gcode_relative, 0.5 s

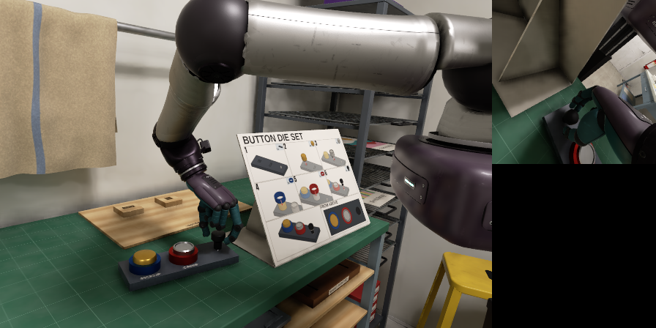R 458 -145 56, 1 0 -100, -99 15 -1, 39, tips 16 20 124, 23 74 126, 7 74 125, -10 41 59, -22 41 54. Base. Camera 267 502 369, 21 -95 -22, -97 -23 7

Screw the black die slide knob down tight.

G91 G1 X-0.6 Y1.1 Z0.1 A0.0 B0.4 C48.9 S26.7
M100 (thumb) 0.3 5.6 0.0
M100 (index) 0.0 -6.8 0.0
M100 (middle) -0.3 -6.4 -0.4
M100 (ring) 0.1 0.6 5.1
M100 (little) 0.3 -0.8 2.4
